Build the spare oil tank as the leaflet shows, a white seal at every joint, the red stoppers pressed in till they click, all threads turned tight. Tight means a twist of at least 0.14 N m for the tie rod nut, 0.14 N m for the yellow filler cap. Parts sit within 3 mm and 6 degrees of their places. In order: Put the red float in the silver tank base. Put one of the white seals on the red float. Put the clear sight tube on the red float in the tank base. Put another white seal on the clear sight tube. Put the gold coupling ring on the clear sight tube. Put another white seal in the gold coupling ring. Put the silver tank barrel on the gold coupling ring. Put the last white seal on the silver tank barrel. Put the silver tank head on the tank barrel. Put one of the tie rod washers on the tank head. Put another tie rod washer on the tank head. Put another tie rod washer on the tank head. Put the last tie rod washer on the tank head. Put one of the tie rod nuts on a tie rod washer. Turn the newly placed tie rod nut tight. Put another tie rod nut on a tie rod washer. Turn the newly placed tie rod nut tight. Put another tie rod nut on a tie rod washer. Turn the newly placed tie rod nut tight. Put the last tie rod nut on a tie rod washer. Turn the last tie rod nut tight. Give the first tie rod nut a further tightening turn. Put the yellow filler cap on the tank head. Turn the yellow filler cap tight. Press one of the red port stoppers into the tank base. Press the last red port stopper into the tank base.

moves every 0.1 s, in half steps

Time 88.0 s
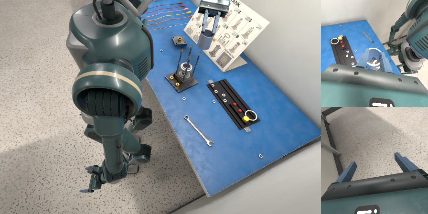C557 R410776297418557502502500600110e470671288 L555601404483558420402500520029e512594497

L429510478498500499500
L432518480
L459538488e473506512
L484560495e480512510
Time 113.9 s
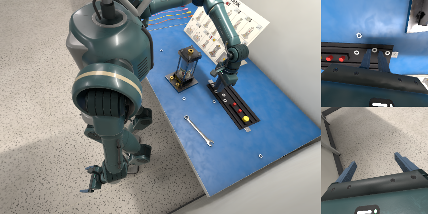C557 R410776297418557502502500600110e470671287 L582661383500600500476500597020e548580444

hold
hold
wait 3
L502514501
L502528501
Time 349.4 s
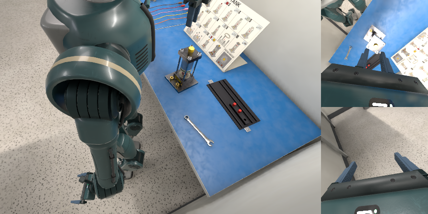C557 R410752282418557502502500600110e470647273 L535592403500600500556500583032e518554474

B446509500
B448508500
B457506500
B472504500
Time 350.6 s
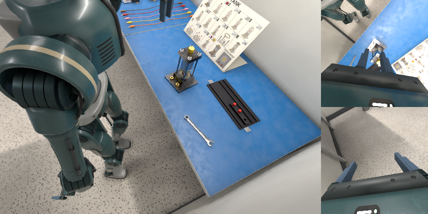C557 R386752286418557502502500600110e446647277 L511592408500600500556500583032e494554479

E479500
E450501
E421502
E408502
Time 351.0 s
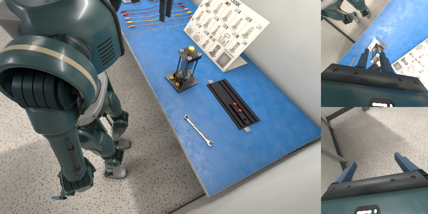C557 R386752286418557502502500600110e446647277 L511592408500600500556500583032e494554479

E418502
E446501
hold
hold
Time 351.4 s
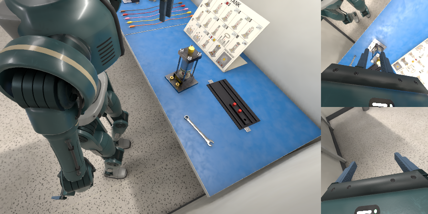C557 R386752286418557502502500600110e446647277 L511592408500600500556500583032e494554479

hold
hold
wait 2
L525516487498494498492
L551532474497488493500
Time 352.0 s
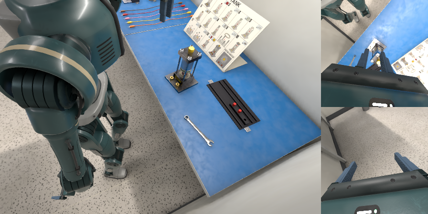C557 R386752286418557502502500600110e446647277 L512593407501600499555500584030e495554478

L573548463496484491500
L583554456494482489500
L587556455493480486500e542518464
L590558454493480486500e540514464
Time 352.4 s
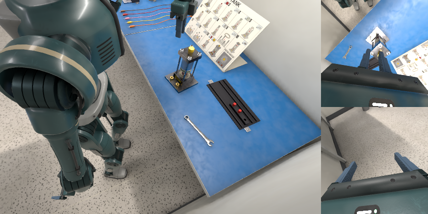C557 R386752286418557502502500600110e446647277 L529603399508600496544500590024e504558472

L592558454495480487500
L589558456495480487500
L589558456495480485500
L589558456495480485500
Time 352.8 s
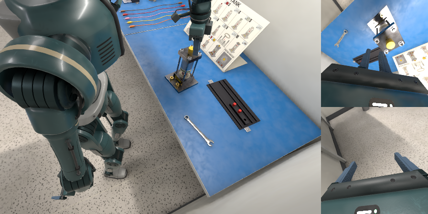C557 R386752286418557502502500600110e446647277 L547616389518598495530500595024e512562463

L589558456495480485500
L589558456497480485500
L589558456497478485500
L591558456497478485500
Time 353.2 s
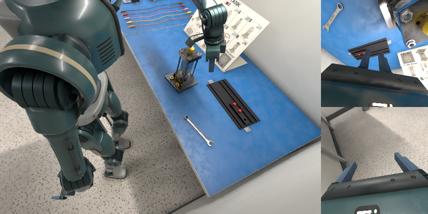C557 R386752286418557502502500600110e446647277 L565628380528596496516499599024e520568450

L589558458497480485500
L589560458499480485500
L589560458499480485500
L586560459499480484500
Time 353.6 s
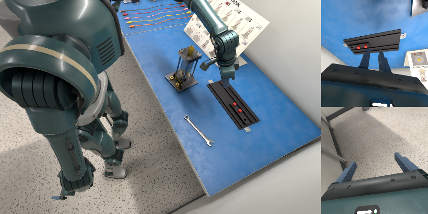C557 R386752286418557502502500600110e446647277 L583641371537593500501499600024e526576434

L584562461499480484500
L580562462499480485500
L562552470501484488500
L541538480500490490500
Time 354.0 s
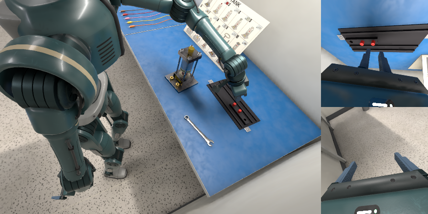C557 R386752286418557502502500600110e446647277 L599654364544589506487499599024e526585415

L522520490
hold
hold
hold
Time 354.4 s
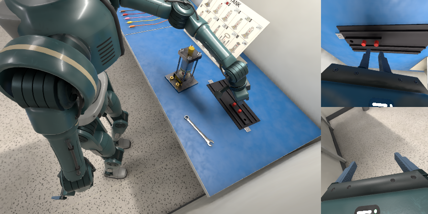C557 R386752286418557502502500600110e446647277 L601656362546588507486500599024e526587411

hold
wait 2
L500514502500498500500
L502530502
L502534502
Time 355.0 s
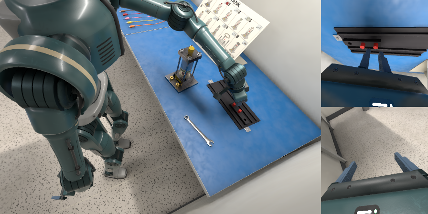C557 R386752286418557502502500600110e446647277 L601660363546588507485500599024e525589410

L500526500
L500520500
L500516500
L500510500
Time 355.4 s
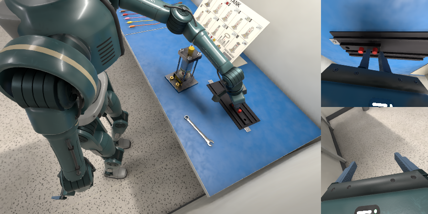C557 R386752286418557502502500600110e446647277 L601664363546588507485500599024e525592408

hold
L500500500
L500500500500500500483
hold
hold
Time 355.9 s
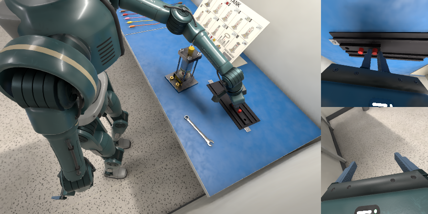C557 R386752286418557502502500600110e446647277 L601664363546588507485500599013e524592408

hold
hold
hold
L500488500
L498474500
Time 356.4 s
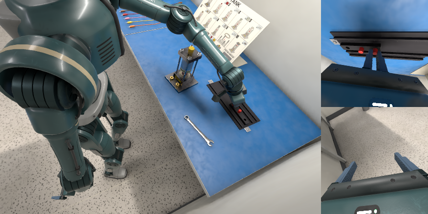C557 R386752286418557502502500600110e446647277 L601663363546588507485500599011e525591408

L494470499500498500504
L482476496
L455480488500494500500
L426484482500490500500
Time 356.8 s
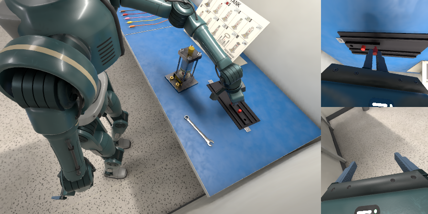C557 R386752286418557502502500600110e446647277 L595657361547588509482500598011e526588413

L406484480500488502500
L397484484502486502500
L393482494502486502500
L391482503500486502500
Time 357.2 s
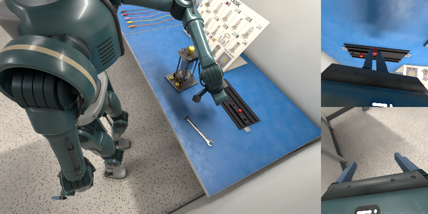C557 R386752286418557502502500600110e446647277 L574653358546588513473500596011e527583419

L392482518500486502500
L394486528500484502500
L399490540502484502500
L403492551502486502500
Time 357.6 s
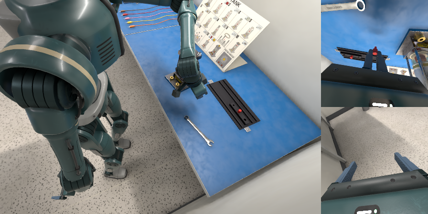C557 R386752286418557502502500600110e446647277 L552650365544588517463500593011e527581427

L411498565502486502500
L416504576502484500500
L427510585502484500500
L436514591500486502500
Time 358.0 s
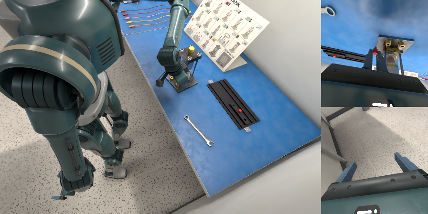C557 R386752286418557502502500600110e446647277 L536650381542588522454500589011e524581438

L445520593500486502500
L454522592502486502500
L468520573502488500500
L479514551500492500500
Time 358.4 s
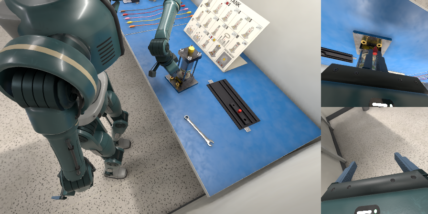C557 R386752286418557502502500600110e446647277 L527654398540588525446500584011e519583453

L488508526
hold
hold
hold
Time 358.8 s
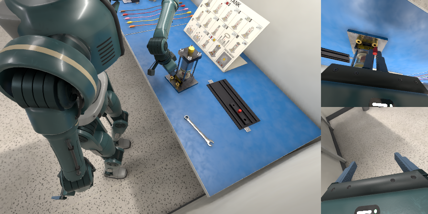C557 R386752286418557502502500600110e446647277 L526655400539588525446500584011e517583456

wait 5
L502500500
hold
hold
hold
L506508501500498500500
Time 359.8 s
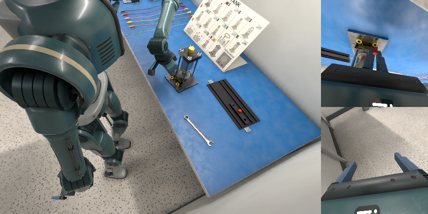C557 R386752286418557502502500600110e446647277 L527655400539588525446500584011e517583456

L512516503
L510516502
L504512501
L500512500
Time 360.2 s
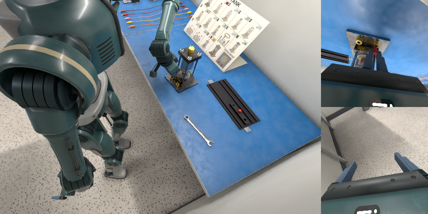C557 R386752286418557502502500600110e446647277 L529658400539588526445500583011e517584456

L498512500
hold
L498514500
hold
hold
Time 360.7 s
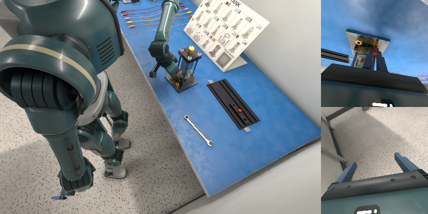C557 R386752286418557502502500600110e446647277 L528658400540588527445500583011e517584456

L498506500
L498502500
hold
L498504500
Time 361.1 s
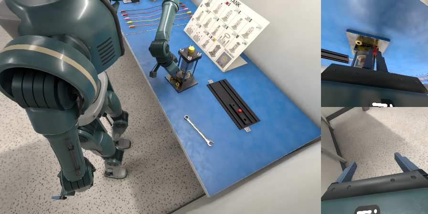C557 R386752286418557502502500600110e446647277 L528658400540588526445500583011e517584456

L498508500
L498512500
hold
L498514500
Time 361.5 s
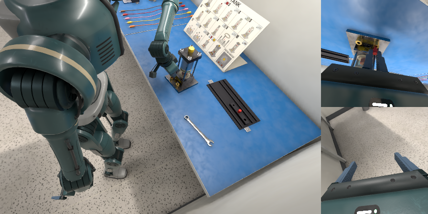C557 R386752286418557502502500600110e446647277 L528658400540588526445500583011e517585456

hold
hold
L498506500
L498498500
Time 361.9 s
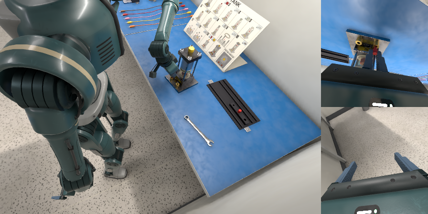C557 R386752286418557502502500600110e446647277 L528658400540588526445500583011e517585456

L498496500
hold
hold
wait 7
L498502500
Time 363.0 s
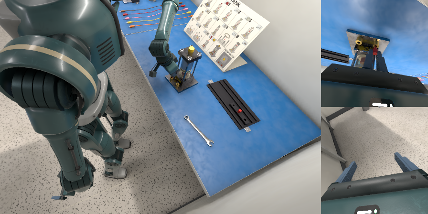C557 R386752286418557502502500600110e446647277 L528657400539588526445500583011e517584456

L498506500
L500508500
L500510500
L500510500
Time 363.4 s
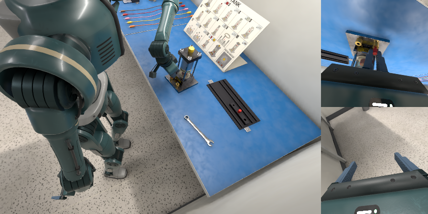C557 R386752286418557502502500600110e446647277 L528659400539588526445500583011e517585456

hold
hold
hold
L500504500
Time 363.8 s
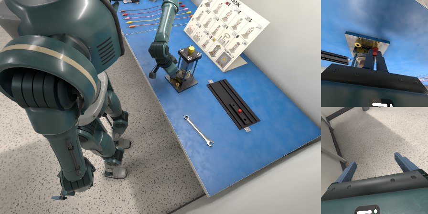C557 R386752286418557502502500600110e446647277 L528659400539588526445500583011e517585456

L502508500
L502512502
L502514502
L503518503
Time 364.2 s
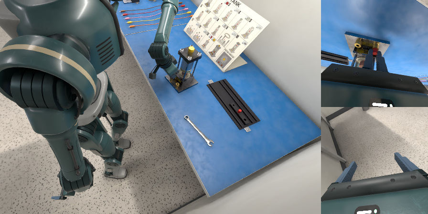C557 R386752286418557502502500600110e446647277 L528660400540588526445500583011e517586456

L503522503
L505526503
L505530503
hold
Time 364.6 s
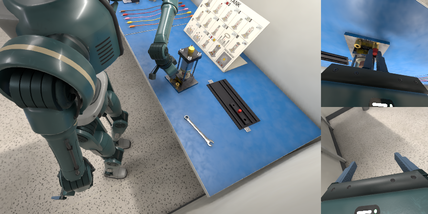C557 R386752286418558502502500600110e446647277 L528661400540588527445500583012e517586455

hold
hold
L505528503
hold
L505528503
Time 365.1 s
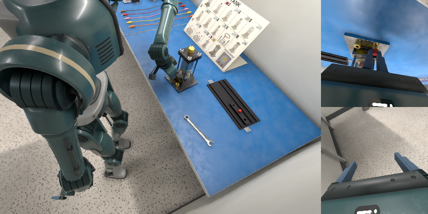C557 R386752286418558502502500600110e446647277 L528661400540588527445500583011e517586455

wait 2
L503520503
L502512502
L500506500
L500498500
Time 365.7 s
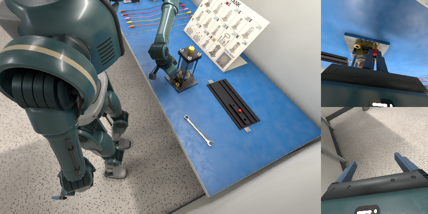C557 R386752286418557502502500600110e446647277 L528661400539588526445500583011e517586455

hold
hold
hold
L500498500500500500512
hold
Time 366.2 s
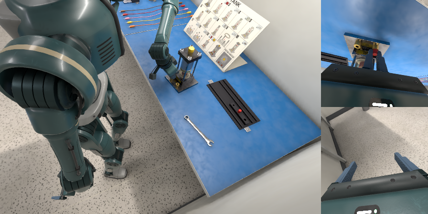C557 R386752286418557502502500600110e446647277 L528661400539588526445500583016e517586455

hold
L498500500
hold
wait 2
L498482491
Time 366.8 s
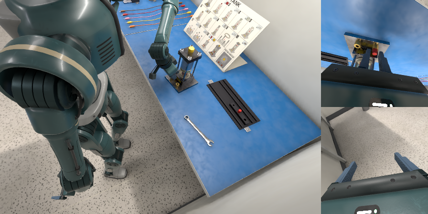C557 R386752286418557502502500600110e446647277 L528660400539588526445500583023e517586455

L498464481500504500500
L507452457500512500500
L522452433500520500500
L534452417500526500500
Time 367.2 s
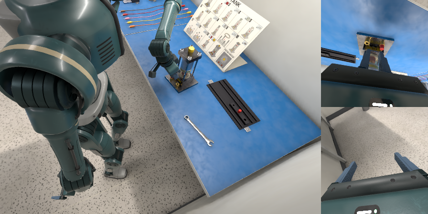C557 R386752286418557502502500600110e446647277 L530652392541588523451500587023e520582450

L542454411500528500500
L550462408500528500500
L560472411500528500500
L569486415500528500500
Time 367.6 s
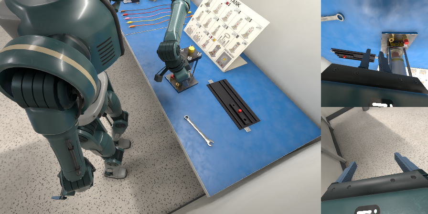C557 R386752286418557502502500600110e446647277 L540644373544589514470499595023e525577437

L576498422500528498500
L582508432498528498500
L591516440498530500500
L596524451498530500500
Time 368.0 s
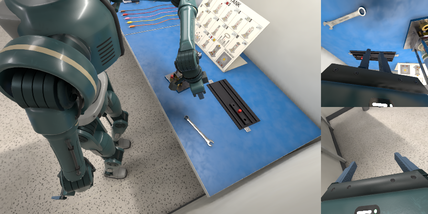C557 R386752286418557502502500600110e446647277 L557645358546589505490500599023e527577428

L599528460500528498500
L600530470500528498500
L603530479498530498500
L604528492498530498500
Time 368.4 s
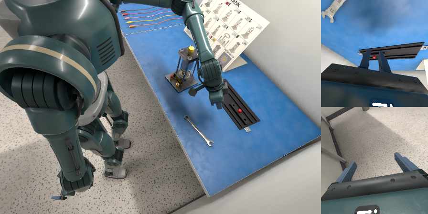C557 R386752286418557502502500600110e446647277 L577651351546589495511500599023e527581421

L604524500500528498500
L603518506500526498500
L600514511500526498500
L581508515500522498500
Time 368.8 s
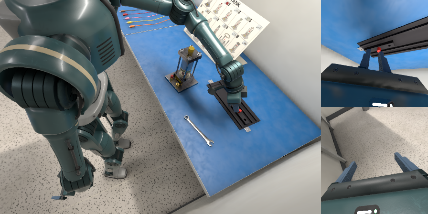C557 R386752286418557502502500600110e446647277 L596655351545588488527500596023e526586413

L556504514500514498500
L529504508500506500500
L509504504500502500500
L502502502
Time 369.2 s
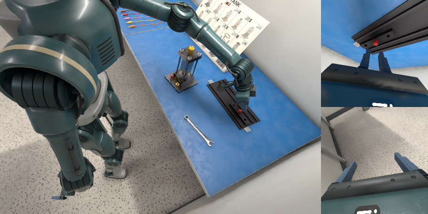C557 R386752286418557502502500600110e446647277 L605656353543589483536500593023e525589408

hold
hold
hold
hold
L498516500
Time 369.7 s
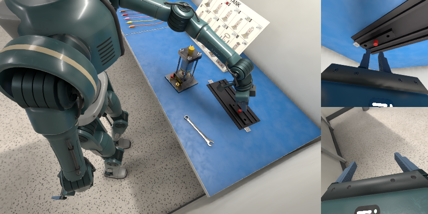C557 R386752286418557502502500600110e446647277 L606656353544588483536500593023e525589408

L498530500
L498534498
L502524500
L500520500498500500500
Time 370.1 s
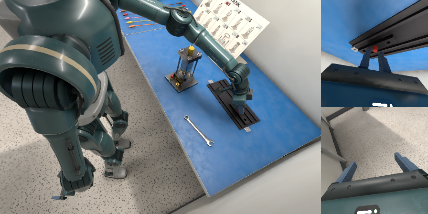C557 R386752286418557502502500600110e446647277 L605663353543589484536500593023e524592406

L500518500
hold
L500504500
hold
L500500500500500500484
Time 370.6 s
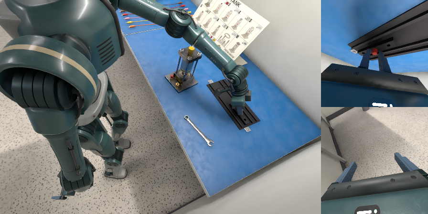C557 R386752286418557502502500600110e446647277 L605665353544588483536500593023e524594405

hold
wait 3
L500500500500500500495
hold
hold
